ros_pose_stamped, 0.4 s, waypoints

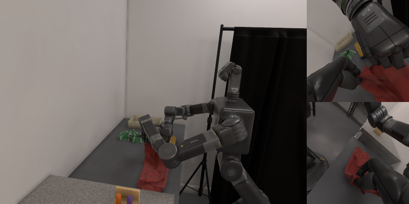R 344 -66 136, 0 -6 -100, 8 100 -6, 2, tips 12 39 125, 16 56 125, 4 56 125, -13 52 123, -27 52 110. L 470 -65 136, 1 -6 -100, -4 100 -6, 1, tips 14 -35 125, 21 -51 126, 3 -51 127, -13 -47 121, -27 -49 110. Base. Camera 258 1221 760, 15 -96 -26, -98 -17 6
right_pose: {position: {x: 0.3442, y: -0.0659, z: 0.1356}, orientation: {x: 0.042, y: 0.999, z: -0.028, w: 0.002}}
right_gripper: {position: 0.0023}
right_thumb: {thumb_x: 0.0124, thumb_y: 0.0389, thumb_z: 0.1246}
right_index: {index_x: 0.0163, index_y: 0.0564, index_z: 0.1253}
right_middle: {middle_x: 0.0040, middle_y: 0.0560, middle_z: 0.1253}
right_ring: {ring_x: -0.0126, ring_y: 0.0517, ring_z: 0.1227}
right_little: {little_x: -0.0273, little_y: 0.0517, little_z: 0.1096}
left_pose: {position: {x: 0.4699, y: -0.0650, z: 0.1358}, orientation: {x: -0.019, y: 0.999, z: -0.029, w: 0.003}}
left_gripper: {position: 0.0007}
left_thumb: {thumb_x: 0.0144, thumb_y: -0.0351, thumb_z: 0.1250}
left_index: {index_x: 0.0213, index_y: -0.0505, index_z: 0.1257}
left_middle: {middle_x: 0.0028, middle_y: -0.0511, middle_z: 0.1271}
left_ring: {ring_x: -0.0126, ring_y: -0.0470, ring_z: 0.1211}
left_little: {little_x: -0.0272, little_y: -0.0490, little_z: 0.1096}
base: {forward: 0.0000, left: 0.0000, turn_left: 0.000}

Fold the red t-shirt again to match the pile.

right_pose: {position: {x: 0.3444, y: -0.0328, z: 0.1578}, orientation: {x: 0.041, y: 0.998, z: -0.040, w: -0.003}}
right_gripper: {position: 0.0000}
right_thumb: {thumb_x: 0.0201, thumb_y: 0.0771, thumb_z: 0.1040}
right_index: {index_x: 0.0201, index_y: 0.0360, index_z: 0.1166}
right_middle: {middle_x: 0.0046, middle_y: 0.0458, middle_z: 0.1206}
right_ring: {ring_x: -0.0122, ring_y: 0.0496, ring_z: 0.1218}
right_little: {little_x: -0.0273, little_y: 0.0518, little_z: 0.1096}
left_pose: {position: {x: 0.4703, y: -0.0317, z: 0.1583}, orientation: {x: -0.019, y: 0.999, z: -0.040, w: 0.003}}
left_gripper: {position: 0.0000}
left_thumb: {thumb_x: 0.0199, thumb_y: -0.0746, thumb_z: 0.1048}
left_index: {index_x: 0.0190, index_y: -0.0296, index_z: 0.1156}
left_middle: {middle_x: 0.0052, middle_y: -0.0379, middle_z: 0.1199}
left_ring: {ring_x: -0.0126, ring_y: -0.0474, ring_z: 0.1216}
left_little: {little_x: -0.0271, little_y: -0.0490, little_z: 0.1096}
